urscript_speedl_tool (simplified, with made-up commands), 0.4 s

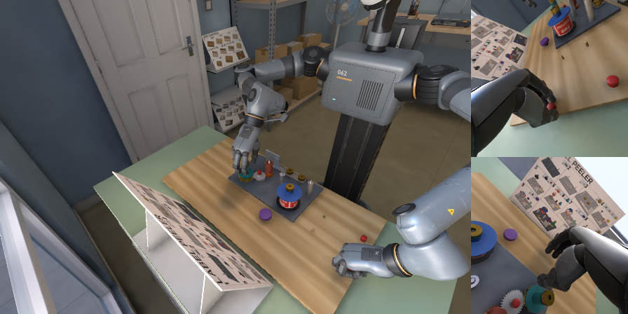R 10 527 590, 0 100 1, -59 1 -81, 45, tips 17 16 123, 26 77 124, 6 78 124, -13 40 66. L 261 633 281, 0 100 0, 89 0 -45, 14, tips 17 -31 124, 25 -62 125, 6 -62 125, -13 -40 67. Base. Camera 662, -4 64 77, 100 6 0

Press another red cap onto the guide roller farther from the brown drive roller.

right: speedl(in_tool([0.000, 0.000, 0.000, 0.00, 0.00, 0.00]), a=5)
right: rq_move(135)
right: set_thumb([0.000, 0.000, 0.000])
right: set_index([0.000, 0.000, 0.000])
right: set_middle([0.000, 0.000, 0.000])
right: set_ring([0.000, 0.000, 0.000])
left: speedl(in_tool([0.001, 0.000, -0.001, 0.00, 0.00, 0.00]), a=5)
left: rq_move(255)
left: set_thumb([0.003, -0.027, -0.009])
left: set_index([0.000, 0.017, -0.006])
left: set_middle([0.000, 0.013, -0.007])
left: set_ring([0.000, 0.000, -0.004])
set_base([0.000, 0.000, 0.000])
